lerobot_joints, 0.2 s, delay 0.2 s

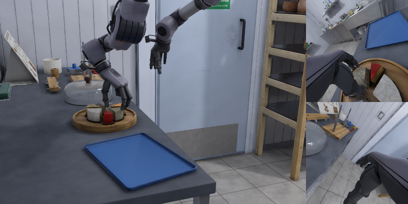R joints 53 -22 8 137 32 -136, 617 82 148, 0 0 -100, 100 0 0, 96, tips 15 -12 123, 26 105 124, 5 106 125, -16 106 122, -40 102 103. L joints 12 12 68 38 -105 -130, 348 312 73, -1 3 -100, 61 80 2, 55, tips 15 -12 125, 24 -82 126, 5 -82 125, -11 -40 66, -27 -38 59. Torso joints 762. Base. Camera -915 482 466, 93 -23 -29, -24 -97 0
{"right_j1.pos": 52.6, "right_j2.pos": -22.0, "right_j3.pos": 8.0, "right_j4.pos": 137.2, "right_j5.pos": 32.1, "right_j6.pos": -135.7, "right_grip.pos": 100, "right_thumb_x.pos": 15.0, "right_thumb_y.pos": -12.0, "right_thumb_z.pos": 123.1, "right_index_x.pos": 25.9, "right_index_y.pos": 105.4, "right_index_z.pos": 124.4, "right_middle_x.pos": 5.0, "right_middle_y.pos": 106.3, "right_middle_z.pos": 125.3, "right_ring_x.pos": -16.1, "right_ring_y.pos": 106.2, "right_ring_z.pos": 121.7, "right_little_x.pos": -39.7, "right_little_y.pos": 102.0, "right_little_z.pos": 103.2, "left_j1.pos": 11.5, "left_j2.pos": 12.1, "left_j3.pos": 67.9, "left_j4.pos": 38.1, "left_j5.pos": -104.8, "left_j6.pos": -130.4, "left_grip.pos": 57, "left_thumb_x.pos": 14.9, "left_thumb_y.pos": -11.8, "left_thumb_z.pos": 124.6, "left_index_x.pos": 23.6, "left_index_y.pos": -81.6, "left_index_z.pos": 125.5, "left_middle_x.pos": 5.0, "left_middle_y.pos": -81.7, "left_middle_z.pos": 125.1, "left_ring_x.pos": -11.3, "left_ring_y.pos": -40.4, "left_ring_z.pos": 65.6, "left_little_x.pos": -27.1, "left_little_y.pos": -37.9, "left_little_z.pos": 58.9, "t1.pos": 761.8, "forward.pos": 0.0, "left.pos": 0.0, "turn_left.pos": 0.0}

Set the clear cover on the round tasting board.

{"right_j1.pos": 52.8, "right_j2.pos": -22.0, "right_j3.pos": 7.6, "right_j4.pos": 137.0, "right_j5.pos": 32.0, "right_j6.pos": -135.4, "right_grip.pos": 100, "right_thumb_x.pos": 15.0, "right_thumb_y.pos": -12.0, "right_thumb_z.pos": 123.1, "right_index_x.pos": 25.9, "right_index_y.pos": 105.4, "right_index_z.pos": 124.4, "right_middle_x.pos": 5.0, "right_middle_y.pos": 106.3, "right_middle_z.pos": 125.3, "right_ring_x.pos": -16.1, "right_ring_y.pos": 106.2, "right_ring_z.pos": 121.8, "right_little_x.pos": -39.7, "right_little_y.pos": 102.0, "right_little_z.pos": 103.2, "left_j1.pos": 13.3, "left_j2.pos": 20.7, "left_j3.pos": 79.0, "left_j4.pos": 55.7, "left_j5.pos": -101.2, "left_j6.pos": -99.3, "left_grip.pos": 56, "left_thumb_x.pos": 14.9, "left_thumb_y.pos": -12.1, "left_thumb_z.pos": 124.7, "left_index_x.pos": 23.6, "left_index_y.pos": -80.6, "left_index_z.pos": 125.5, "left_middle_x.pos": 5.0, "left_middle_y.pos": -80.7, "left_middle_z.pos": 125.1, "left_ring_x.pos": -11.3, "left_ring_y.pos": -40.4, "left_ring_z.pos": 66.6, "left_little_x.pos": -27.1, "left_little_y.pos": -37.8, "left_little_z.pos": 59.9, "t1.pos": 761.7, "forward.pos": 0.0, "left.pos": -0.2, "turn_left.pos": 0.0}
